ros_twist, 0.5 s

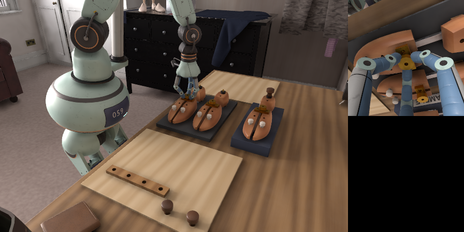R 282 190 89, -1 0 -100, 77 64 0, 20, tips 0 -17 146, 16 8 146, -15 11 146. Base. Camera 701 -684 538, -42 76 -49, 88 48 0

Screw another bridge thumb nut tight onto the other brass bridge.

twist: {linear: {x: -0.002, y: -0.003, z: -0.002}, angular: {x: 0.00, y: -0.01, z: -1.93}}
gripper: {position: 0.004}
thumb: {thumb_x: 0.000, thumb_y: 0.002, thumb_z: -0.002}
index: {index_x: -0.003, index_y: 0.006, index_z: -0.003}
middle: {middle_x: -0.006, middle_y: -0.002, middle_z: 0.004}
cmd_vel: {linear: {x: 0.000, y: 0.000}, angular: {z: 0.000}}
